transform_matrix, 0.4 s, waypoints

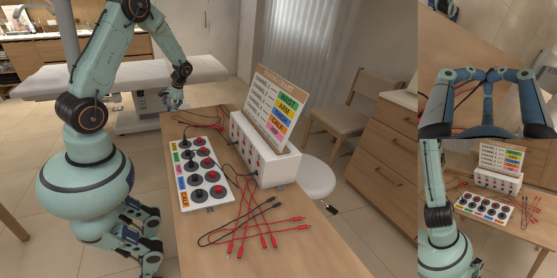R 268 337 93, -31 18 -93, 4 98 18, 7, tips 0 -11 132, 7 4 129, -12 9 132. Base. Camera 232 -704 612, 18 80 -57, 97 -24 -2
matrix: -0.950 0.036 -0.310 0.268 -0.022 0.983 0.183 0.337 0.311 0.180 -0.933 0.093; gripper: 0.007; thumb: 0.000 -0.011 0.132; index: 0.007 0.004 0.129; middle: -0.012 0.009 0.132
base: 0.000 0.000 0.000

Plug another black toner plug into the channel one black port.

matrix: -0.859 -0.356 -0.368 0.230 -0.395 0.918 0.036 0.272 0.325 0.176 -0.929 0.161; gripper: 0.000; thumb: 0.000 -0.007 0.129; index: 0.005 0.003 0.128; middle: -0.007 0.005 0.129
